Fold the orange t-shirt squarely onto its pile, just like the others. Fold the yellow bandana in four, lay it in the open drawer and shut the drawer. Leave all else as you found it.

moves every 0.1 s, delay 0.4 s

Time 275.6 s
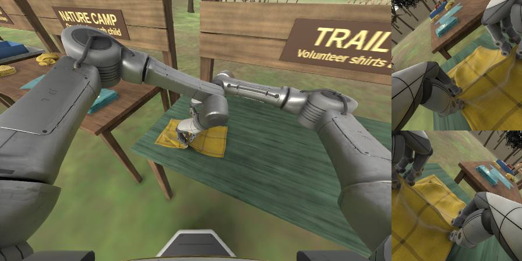C546 R503616383500600500401500514000t516538635i526553635m509555636r489552631e595561324 L493616345500600500591500459000t517459635i527444636m508443636r489448631e441527332 E500546

R500495499t506542479 L499495499t505460479
Rt506542479 Lt505460479
Rt506542479 Lt505460479
Rt506542479 Lt505460479
Rt506542479 Lt505460479
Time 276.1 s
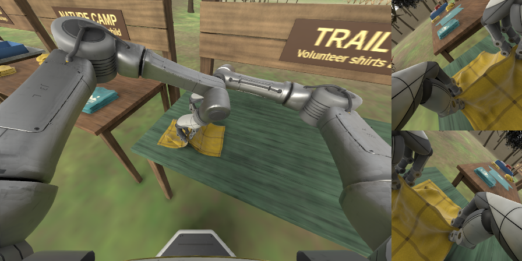C546 R503610383500600500401500514000t516538635i526553635m509555636r489552631e595558324 L493610345500600500591500459000t517459635i527444636m508443636r489448631e440523331 E500546

R499498499t506542479 L500498498t505460479
R499495499t506542479 L500496498t505460479
R499491499t506542479 L500492499t505460479
R500488499t506542479 L499488499t505460479e499489497
R500485499t506542479 L499485499t505460479e501483495
R499482499t506542479 L499482498t505460479e501481494
R499481499t506542479 L499481498t505460479e499485495
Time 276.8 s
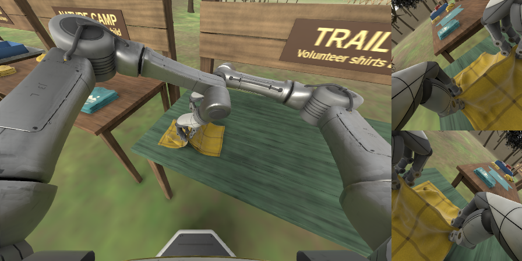C546 R503608383500600500401500514000t516538635i526553635m509555636r489552631e595557324 L493609345500600500591501459000t517459635i527444636m508443636r489448631e440523331 E500546

R500481499t506542479 L499480499t505460479e497486495
R500480500t506542479 L499481499t505460479
R500480500t506542479 L500481499t505460479
R500481499t506542479 L500481499t505460479e498488495
R499481499t506542479 L499481499t505460479e501482492
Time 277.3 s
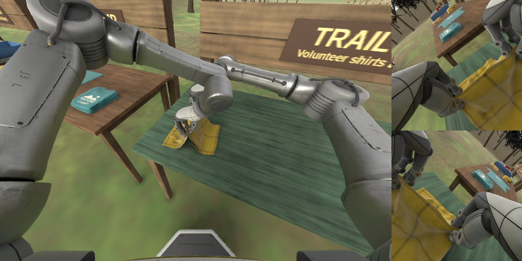C546 R503600383500600500401500514000t516538635i526553635m509555636r489552631e595553325 L492600345500600500591501459000t517459635i527444636m508443636r489448631e440514329 E500546

R499480499t506542479 L499481498t505460479e501480491
R499480499t506542479 L500480498t505460479e499485493
R499480499t506542479 L499479499t505460479e497489495
R499479499t506542479 L499479499t505460479e496491495
R500479499t506542479 L499479499t505460479e498488493
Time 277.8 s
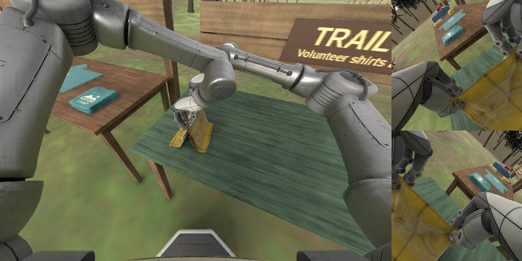C546 R503590383500600500401500514000t516538635i526553635m509555636r489552631e595548325 L493590345500600500591500459000t517459635i527444636m508443636r489448631e440506325 E500546

R500479499t506542479 L499480498t505460479e501483490
R500481499t506542479 L500481498t505460479e502482490
R500485499500502500500t506542479 L500485499500502500500t505460479e500488493
R501487499500506500500t506542479 L497488500500506500500t505460479e494493495
R504489498500509500500t506542479 L494490501500509500500t505460479e489494496
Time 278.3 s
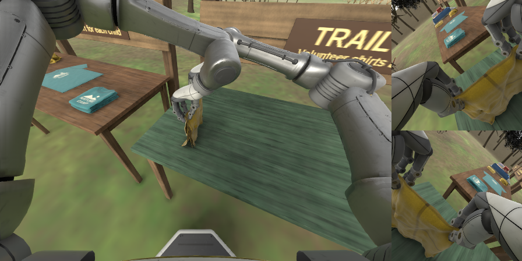C546 R504579383500600500401500514000t516538635i526553635m509555636r489552631e594541325 L492579345500600500591500459000t517459635i527444636m508443636r489448631e439496320 E500546

R506491496500511500500t506542479 L492491501500511500500t505460479
R508493494500511499500t506542479 L491492501500511500500t505460479
R508495495500511499500t506542479 L490495502500512500500t505460479
R507497495500511500500t506542479 L491497503500512499500t505460479
R507499495500512500500t506542479 L492499503500511499500t505460479
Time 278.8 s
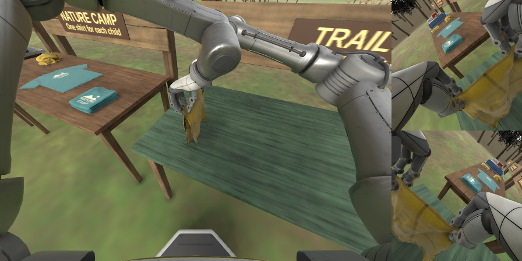C546 R505573382500600500403500525000t516538635i526553635m509555636r489552631e597537323 L491573346500600500586500449000t517459634i527444636m508443636r489448631e436491317 E500546

R506499495500512500500t506542479e511494493 L492499503500511500500t505460479
R506499495501512500500t506542479 L493499503500512500500t505460479
R506499494501511500500t506542479 L493499503500512500500t505460479
R506499494500511500500t506542479 L493499503500511500500t505460479
R506499494500511500500t506542479 L493499504500511500500t505460479
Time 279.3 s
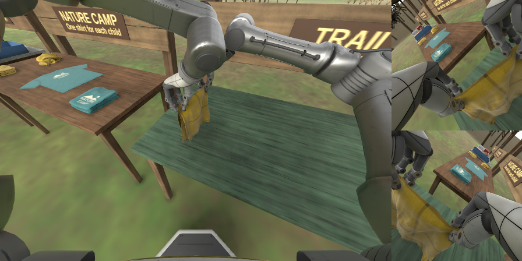C546 R509572380500600499410500543000t516538635i526553635m509555636r489552631e602535320 L487572348500600500575500434000t517459634i527444636m508443636r489448631e429490315 E500546

R505499494500512500500t506542479 L494500505501512500500t505460479e483508500
R505500493500512500500t506542479 L494499505501512500500t505460479e482509500
R505499493500511500500t506542479 L494499504500512500500t505460479e483507499
R505499492500511499500t506542479 L494499505500511500500t505460479
R504499492500511499500t506542479 L495499505500511500500t505460479
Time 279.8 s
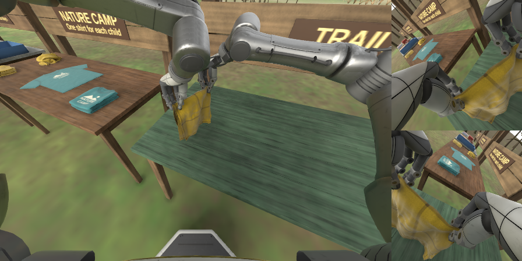C546 R512572377500600500422500563000t516538635i526553635m510555636r489552631e608532317 L484572351500600500558500418000t517459634i527444636m508443636r489448631e419491314 E500546

R504499492500512500500t506542479 L494499505500512500500t505460479
R504499493500512500500t506542479 L495500505500512499500t505460479m497514493
R504500492500511500500t506542479 L495500506500512499500t505460479
R503500492500511500500t506542479 L496499506500511500500t505460479
R503499492500512500500t506542479 L496499506500511500500t505460479
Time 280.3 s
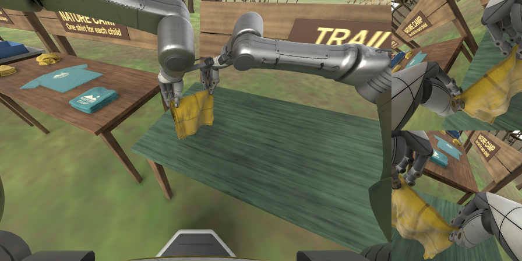C546 R515571374500600500437500578000t516538635i526553635m510555636r489552631e611531315 L481572354499600500539500408000t517459634i527444636m508443636r489448631e411494313 E500546

R503499492500512499500t506542479 L496499506501512500500t505460479
R503499491500511499500t506542479 L496499507501512499500t505460479
R502499491500511500500t506542479 L497499507500511499500t505460479
R502499491500511500500t506542479 L497499507500511500500t505460479
R501499491500511499500t506542479e495494502 L498500507500512500500t505460479
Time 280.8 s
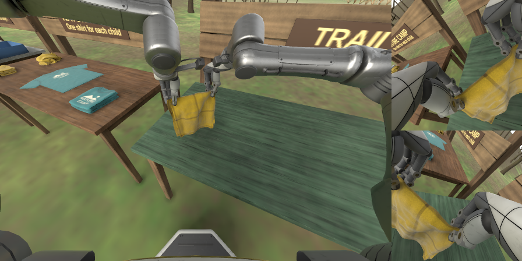C546 R517572370500600500455500589000t516538635i526553635m510555636r489552631e611530314 L479572358499600500519500402000t517459634i527444636m504443636r489448631e403496311 E500546

R501499491500512499500t506542479 L498499507500512500500t505460479
R501499492500511500500t506542479 L498499506500511499500t505460479
R501499493500510500500t506542479 L499499505500510499500t505460479
R501499494500508500500t506542479 L499499505500508500500t505460479
R501499495500506499500t506542479 L499499504500505500500t505460479
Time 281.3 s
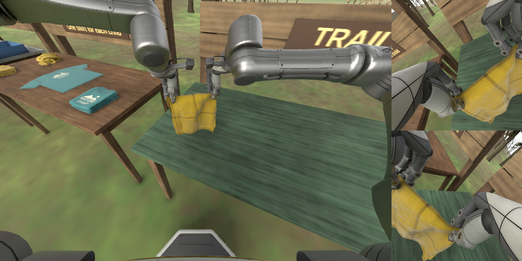C546 R517572366500600500474500597000t517538635i526553635m510555636r489552631e610528314 L479572362500600500498500400000t517458634i527444636m504443636r489448631e397500310 E500546

R501499496t506542479 L500500502500503500500t505460479e500501501
Rt506542479 Lt505460479
R500500498500500500500t506542479 L500499499t505460479
Rt506542479 Lt505460479
Rt506542479 Lt505460479
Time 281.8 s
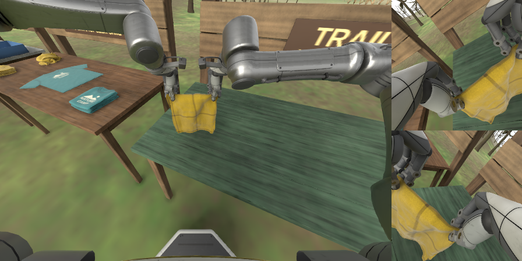C546 R518571364500600500487500599000t517539635i526553635m510555636r489552631e609527315 L478572364500600500486500401000t517458634i527444636m504443636r489448631e394502309 E500546

Rt506542479 Lt505460479
Rt506542479 Lt505460479
Rt506542479 Lt505460479
Rt506542479 Lt505460479
Rt506542479 Lt505460479
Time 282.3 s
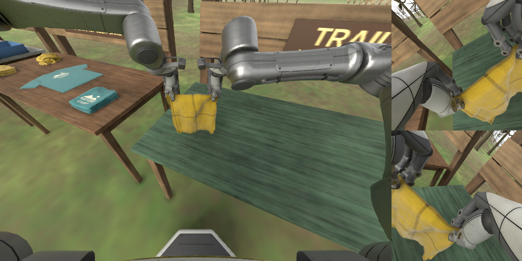C546 R518572364500600500487500599000t517539635i526553635m510555636r489552631e608527315 L478572364500600500485500401000t517458634i527444636m504443636r489448631e395502309 E500546

Rt506542479 Lt505460479 E499500
Rt506542479 Lt505460479 E488499
Rt506542479 Lt505460479 E465498
Rt506542479 Lt505460479 E434497
R501499499t506542479 Lt505460479 E402496
Rt506542479 Lt505460479 E374494
Rt506542479 Lt505460479 E353493
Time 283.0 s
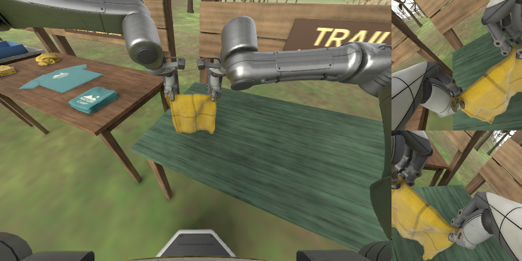C546 R515572364500600500485500599000t517539635i526553635m510555636r489552631e606527318 L476572364500600500487500401000t517458634i527444636m504443636r489448631e393502307 E499546

Rt506542479 Lt505460479 E340493
Rt506542479 Lt505460479 E336493
Rt506542479 Lt505460479 E342493
Rt506542479 Lt505460479 E357493
Rt506542479 Lt505460479 E381494
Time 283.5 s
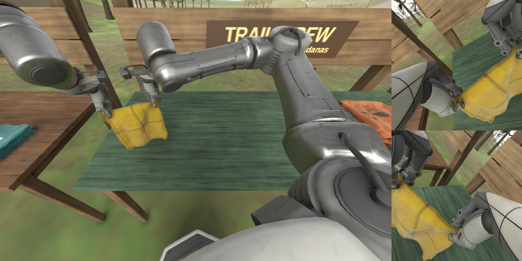C545 R439572351500600500434500575000t517539635i526553635m510555636r489552631e541528361 L406572330500600500543500410000t517458634i527444636m504443636r489448631e367503237 E466544

Rt506542479 Lt505460479 E411496
Rt506542479 Lt505460479 E445497
Rt506542479 Lt505460479
Rt506542479 Lt505460479
Rt506542479 Lt505460479
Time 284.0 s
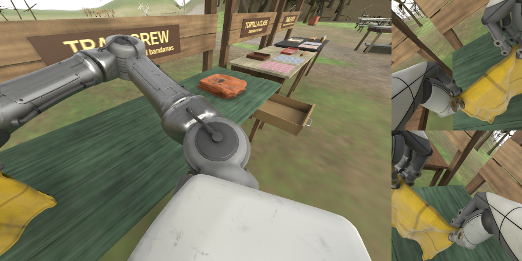C543 R373573281500600500401500513000t517539635i526553635m510555636r489552631e443528356 L362573244500600500592500460000t517458634i527444636m504443636r489448631e394503148 E425543

Rt506542479 Lt505460479
Rt506542479 Lt505460479
Rt506542479 Lt505460479
Rt506542479 Lt505460479 E501501
Rt506542479 Lt505460479 E512502
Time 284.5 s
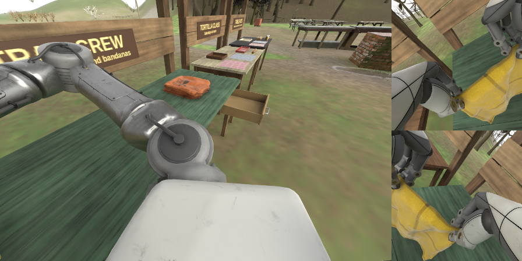C542 R365573256500600500400500494000t517539635i526553635m510555636r489552631e420529343 L362573217500600500598500478000t517458634i527444636m504443636r489448631e411504130 E414542

Rt506542479 Lt505460479 E535504
Rt506542479 Lt505460479 E566506
Rt506542479 Lt505460479 E599509
Rt506542479 Lt505460479 E627511
Rt506542479 Lt505460479 E648514
Rt506542479 Lt505460479 E660515
Rt506542479 Lt505460479 E664515
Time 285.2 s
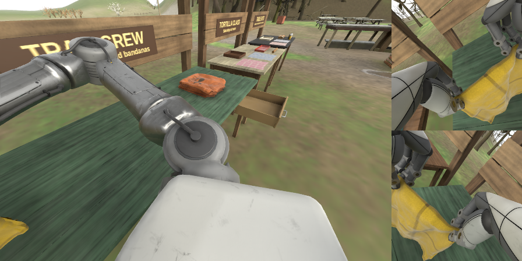C543 R375573285500600500401500516000t517539635i526553635m510555636r489552631e447528358 L363573247500600500590500457000t517458634i527444636m504443636r489448631e392503151 E426543

Rt506542479 Lt505460479 E658515
Rt506542479 Lt505460479 E643513
Rt506542479 Lt505460479 E620511
Rt506542479 Lt505460479 E589508
Rt506542479 Lt505460479 E555505
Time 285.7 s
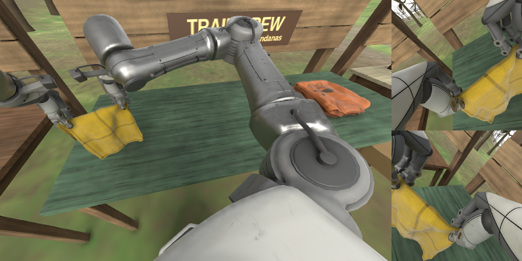C547 R444571354500600500437500577000t517539635i526553635m510555636r489552631e546527360 L410571334500600500539500408000t517458634i527444636m504443636r489448631e368502242 E468547

Rt506542479 Lt505460479
Rt506542479 Lt505460479
Rt506542479 Lt505460479
Rt506542479 Lt505460479
Rt506542479 Lt505460479
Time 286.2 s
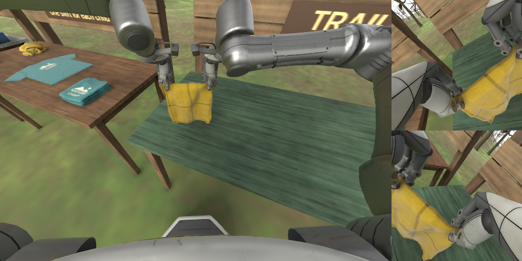C550 R516570365500600500486500599000t517539635i526553635m510555636r489552631e607525317 L477570365500600500486500401000t517458634i527444636m504443636r489448631e394500309 E499550

Rt506542479 Lt505460479
Rt506542479 Lt505460479
Rt506542479 Lt505460479 B499499500
Rt506542479 Lt505460479 B497496499
Rt506542479 Lt505460479 B495492498
Rt506542479 Lt505460479 B493488497
Rt506542479 Lt505460479 B491485497
Rt506542479 Lt505460479 B488481496
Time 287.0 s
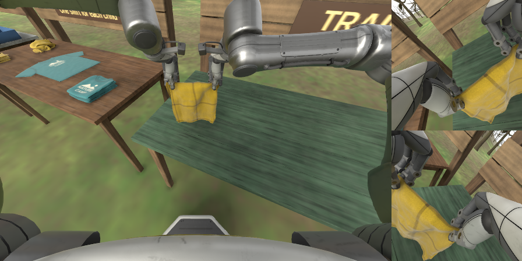C550 R518570364500600500487500599000t517539635i526553635m510555636r489552631e609525316 L479570365500600500485500401000t517458634i527444636m504443636r489448631e395500310 E500550

Rt506542479 Lt505460479 B486478495
Rt506542479 Lt505460479 B484475494
Rt506542479 Lt505460479 B483472493
Rt506542479 Lt505460479 B480468493
Rt506542479 Lt505460479 B478465492
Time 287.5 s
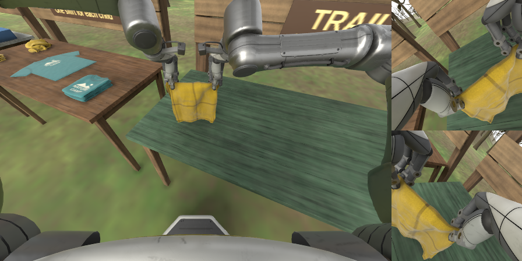C550 R518570364500600500487500599000t517539635i526553635m510555636r489552631e609525316 L479570365500600500485500401000t517458634i527444636m504443636r489448631e395500310 E500550

Rt506542479 Lt505460479 B476462491
Rt506542479 Lt505460479 B475460490
Rt506542479 Lt505460479 B473457490
Rt506542479 Lt505460479 B471454490
Rt506542479 Lt505460479 B470452489
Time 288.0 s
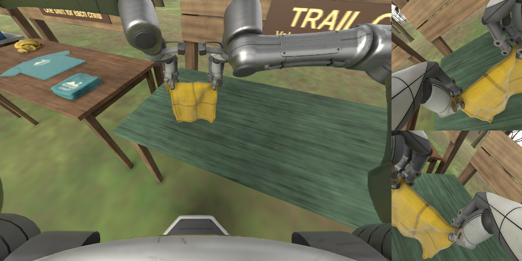C550 R518570364500600500487500599000t517539635i526553635m510555636r489552631e609525316 L479570365500600500485500401000t517458634i527444636m504443636r489448631e395500310 E500550

Rt506542479 Lt505460479 B468449488
Rt506542479 Lt505460479 B466447487
Rt506542479 Lt505460479 B465445487
Rt506542479 Lt505460479 B464443487
Rt506542479 Lt505460479 B463441487
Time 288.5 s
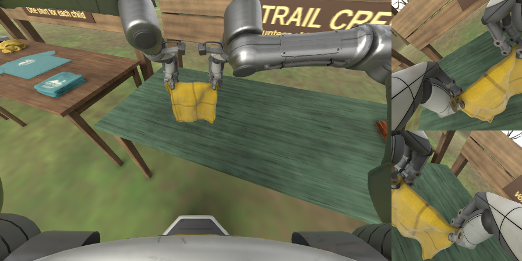C550 R518570364500600500487500599000t517539635i526553635m510555637r489552631e606525318 L479570365500600500485500401000t517458634i527444636m504443636r489448631e392500311 E500550

Rt506542479 Lt505460479 B461440486
Rt506542479 Lt505460479 B460438485
Rt506542479 Lt505460479 B460437485
Rt506542479 Lt505460479 B459435485
Rt506542479 Lt505460479 B459435485
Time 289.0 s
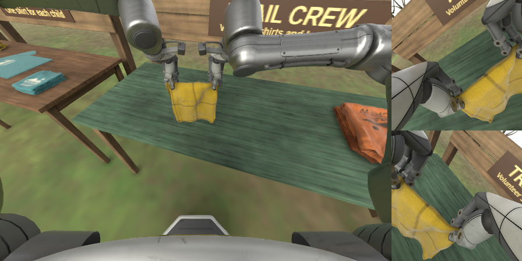C550 R518570364500600500487500599000t517539635i526553635m510555637r489552631e605525318 L479570365500600500485500401000t517458634i527444636m504443636r489448631e391500311 E500550

Rt506542479 Lt505460479 B458435485
Rt506542479 Lt505460479 B458434484
Rt506542479 Lt505460479 B457433484
Rt506542479 Lt505460479 B458433484
Rt506542479 Lt505460479 B457433485
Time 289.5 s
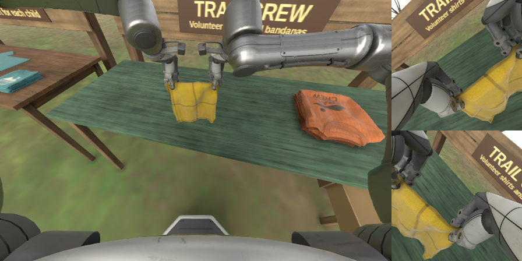C550 R518570364500600500487500599000t517539635i526553635m510555637r489552631e604525319 L479570365500600500485500401000t517458634i527444636m504443636r489448631e391500312 E500550

Rt506542479 Lt505460479 B458434485
Rt506542479 Lt505460479 B457433485
Rt506542479 Lt505460479 B458434484
Rt506542479 Lt505460479 B458434484
Rt506542479 Lt505460479 B459435485
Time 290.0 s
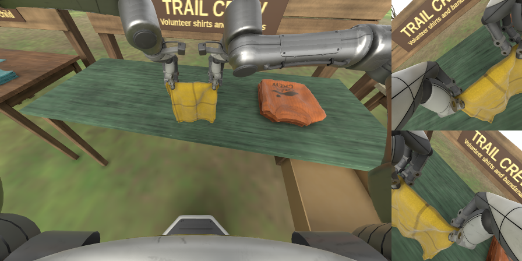C550 R518570364500600500487500599000t517539635i526553635m510555637r489552631e604525319 L479570365500600500485500401000t517458634i527444636m504443636r489448631e390500312 E500550

Rt506542479 Lt505460479 B460437486
Rt506542479 Lt505460479 B460438486
Rt506542479 Lt505460479 B461440486
Rt506542479 Lt505460479 B463441486
Rt506542479 Lt505460479 B464443486
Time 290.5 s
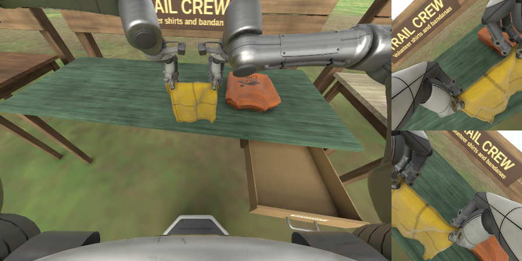C550 R518570365500600500487500599000t517539635i526553635m510555637r489552631e608525316 L479570365500600500485500401000t517458634i527444636m504443636r489448631e394500310 E500550

Rt506542479 Lt505460479 B465445487
Rt506542479 Lt505460479 B466447488
Rt506542479 Lt505461479 B468449488
Rt506542479 Lt505461479 B469451489
Rt506542479 Lt505460479 B471454489
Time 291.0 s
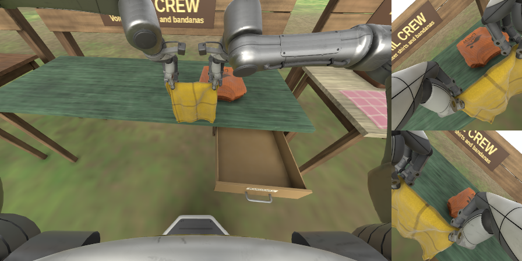C550 R518570365500600500487500599000t517539635i526553635m510555637r489552631e605525318 L479570365500600500485500401000t517458634i527444636m504443636r489448631e391500312 E500550

Rt506542479 Lt505460479 B472456490
Rt506542479 Lt505460479 B474459490
Rt506542479 Lt505461479 B476462491
Rt506542479 Lt505461479 B478465492
Rt506542479 Lt505461479 B480468493
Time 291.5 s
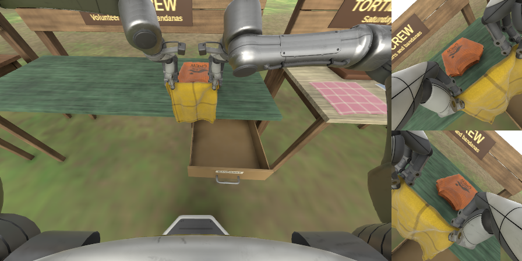C550 R518570365500600500487500599000t517539635i526553635m510555637r489552631e608526316 L479570365500600500485500401000t517458634i527444636m504443636r489448631e394500310 E500550

Rt506542479 Lt505461479 B482471493
Rt506542479 Lt505461479 B484475494
Rt506542479 Lt505461479 B486478495
Rt506542479 Lt505461479 B488481496
Rt506542479 Lt505461479 B491485496
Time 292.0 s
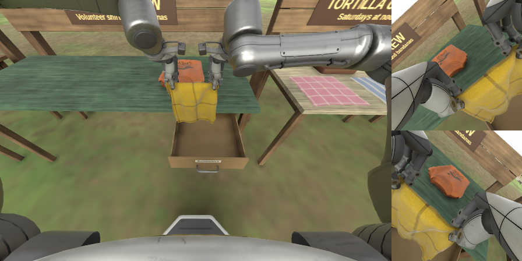C550 R518570365500600500487500599000t517539635i526553635m510555637r489552631e608526316 L479570365500600500485500401000t517458634i527444636m504443636r489448631e394500310 E500550

Rt506542479 Lt505461479 B493488497
Rt506542479 Lt505461479 B495492498
Rt506542479 Lt505461479 B497495499
Rt506542479 Lt505461479
Rt506542479 Lt505461479
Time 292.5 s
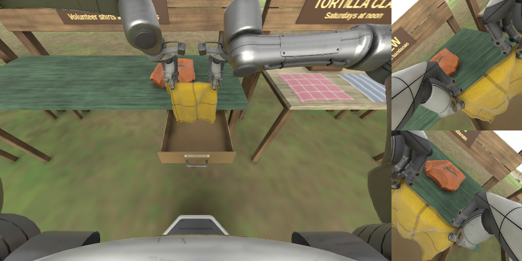C550 R518570365500600500487500599000t517539635i526553635m510555637r489552631e607526317 L479570365500600500485500401000t517458634i527444636m504443636r489448631e394501311 E500550

Rt506542479 Lt505461479
Rt506542479 Lt505461479
Rt506542479 Lt505461479
Rt506542479 Lt505461479
Rt506542479 Lt505461479
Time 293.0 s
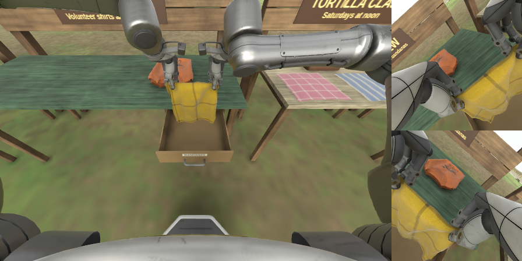C550 R518570365500600500487500599000t517539635i526553635m510555637r489552631e608526316 L479570365500600500485500401000t517458634i527444636m504443636r489448631e395500310 E500550

Rt506542479 Lt505461479
Rt506542479 Lt505461479
Rt506542479 Lt505461479
R500499499t506542479 Lt505461479
Rt506542479 L500499499t505461479
Rt506542479 Lt505461479
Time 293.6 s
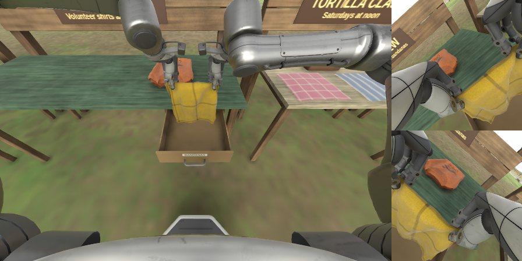C550 R518570365500600500487500599000t517539635i526553635m510555637r489552631e608525316 L479570365500600500485500401000t517458634i527444636m504443636r489448631e395500310 E500550

Rt506542479 Lt505461479
Rt506542479 Lt505461479
Rt506542479 Lt505461479
Rt506542479 Lt505461479
Rt506542479 Lt505461479
R501500498t506542479 L500500498t505461479
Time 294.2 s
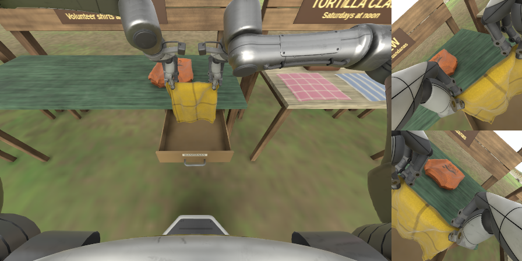C550 R518570365500600500487500599000t517539635i526553635m510555637r489552631e608525316 L479570365500600500485500401000t517458634i527444636m504443636r489448631e395500310 E500550

R501501496t506542479 L500501496t505461479
R501503494t506542479 L501503494t505461479
R502505491t506542479 L501505491t505461479
R502507489t506542479 L502507489t505461479
R503509488t506542479 L502509487t505461479
R503510487t506542479 L502510486t505461479
R503511486t506542479 L502511486t505461479
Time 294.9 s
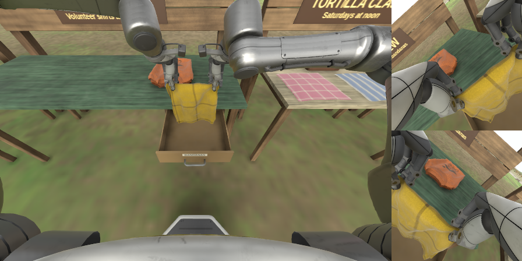C550 R518571363500600500487500599000t517539635i526553635m510555637r489552631e609526316 L479572363500600500485500401000t517458634i527444636m504443636r489448631e395500310 E500550

R502511486t506542479 L502511487t505461479
R502512487t506542479 L501512487t505461479
R501512488t506542479 L501512487t505461479
R501512488t506542479 L500512487500499500500t505461479
R501512488500499500500t506542479 L500512488t505461479
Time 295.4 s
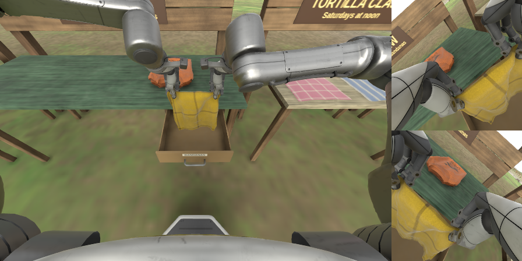C550 R519577357500600500487500599000t517539635i526553635m510555637r489552631e611528315 L480576358500600500485500401000t517458634i527444636m504443636r489448631e395501311 E500550

R501512488t506542479 L500512488t505461479
R501513489t506542479 L500512489t505461479
R500513489t506542479 L500513489t505461479
R500513490t506542479 L500514489t505461479
R500514490t506542479 L500514490t505461479
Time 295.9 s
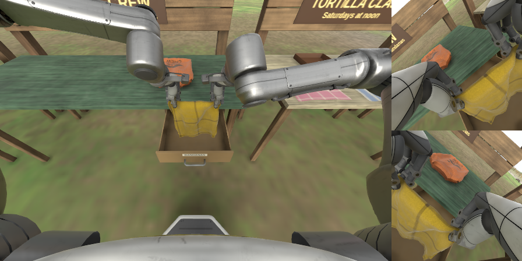C550 R520584351500600501486499599000t517539635i526553635m510555637r489552631e613533315 L481584351500600500486500401000t517458634i527444636m504443636r489448631e396503312 E500550

R500515490t506542479e500508501 L500514490t505461479e504504505
R500514490t506542479 L499514491t505461479
R500514490t506542479 L499514491t505461479
R500515492t506542479 L499515492t505461479
R500515493t506542479e500532502 L500515492t505461479
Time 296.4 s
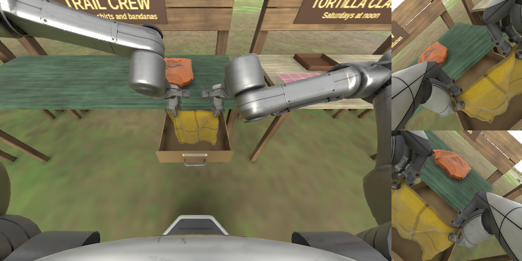C550 R520591346500600501486499599000t517539635i526553635m510555637r489552631e613538315 L481591346500600500486500401000t517458634i527444636m504443636r489448631e397505315 E500550

R500515493t506542479e496569500 L500515492t505461479
R501515493t506542479e494583496 L500515493t505461479
R501515494t506542479e493567493 L500513494t505461479
R500512494t506542479e494545493 L500511495t505461479
R500508495t506542479e496525495 L499508495t505461479
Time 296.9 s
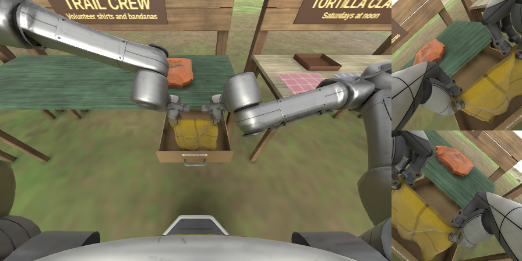C550 R519598343500600501486499599000t517539635i526553635m510555637r489552631e613546316 L481599343500600500486500401000t517458634i527444636m504443636r489448631e399508317 E500550

R500506497t506542479e498513497 L499506497t505461479
Rt506542479 Lt505461479
Rt506542479 Lt505461479
Rt506542479 Lt505461479
Rt506542479 Lt505461479
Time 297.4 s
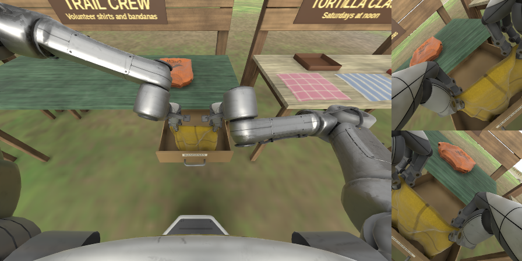C550 R520605340500600500486500599000t517539635i526553635m510555637r489552631e610576313 L480605341500600500486500401000t517458634i527444636m504443636r489448631e400513320 E500550

Rt506542479 Lt505461479
Rt506542479 Lt505461479
Rt506542479 Lt505461479
Rt506542479 Lt505461479
Rt506542479 Lt505461479
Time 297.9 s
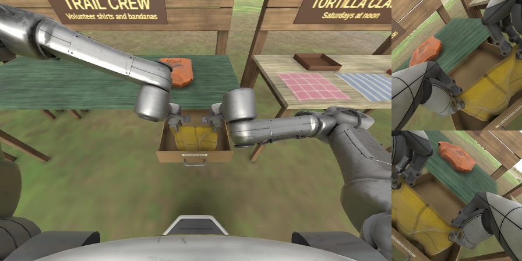C550 R519605340500600500486500599000t517539635i526553635m510555637r489552631e610576313 L480605341500600500486500401000t517458634i527444636m504443636r489448631e400513320 E500550

Rt506542479 Lt505461479
Rt506542479 Lt505461479
Rt506542479 Lt505461479
Rt506542479 Lt505461479
R500502499t506542479 L499502499t505461479
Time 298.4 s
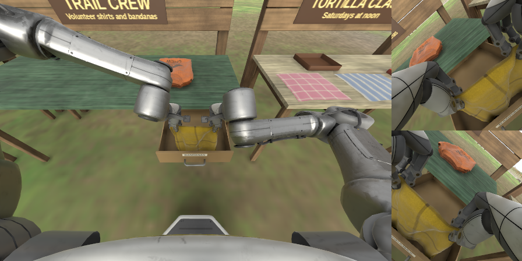C550 R519605340500600500486500599000t517539635i526553635m510555637r489552631e610576313 L480605341500600500486500401000t517458634i527444636m504443636r489448631e400513320 E500550

R500505499t506542479 L499505499t505461479
R500508499t506542479 L500508499t505461479
R501511500t506542479 L500511500t505461479
R501514501t506542479 L500514501t505461479
R500516503t506542479 L499516502t505461479
R500516504t506542479 L499515504t505461479
R500515505499500500500t506542479 L499514506499500500500t505461479
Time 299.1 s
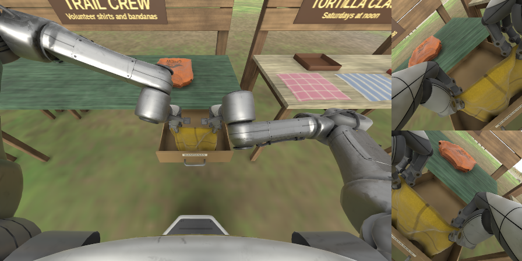C550 R519608340500600501486500599000t517539635i526553635m510555637r489552631e610578312 L480608341500600500486500401000t517458634i527444636m504443636r489448631e401515321 E500550

R501513508t506542479 L500513508t505461479
R501513511499500500500t506542479 L500513510499500500500t505461479
R501513512499500500500t506542479 L499513511t505461479
R500512513499500500500t506542479 L499512513499500500500t505461479
R500511514499500500500t506542479 L499512514t505461479
